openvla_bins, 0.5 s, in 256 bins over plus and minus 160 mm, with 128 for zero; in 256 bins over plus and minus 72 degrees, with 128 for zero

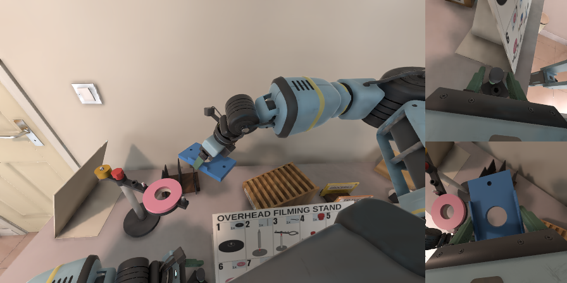R -19 53 477, -41 54 73, 60 -45 66, 93. L -36 414 438, 72 44 54, 25 56 -79, 47. Base. Head -21 35. Camera 654, 0 -82 -58

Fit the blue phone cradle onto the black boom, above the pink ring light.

77 169 67 128 110 116 192 128 128 128 128 128 128 109 128 128 128 128 128
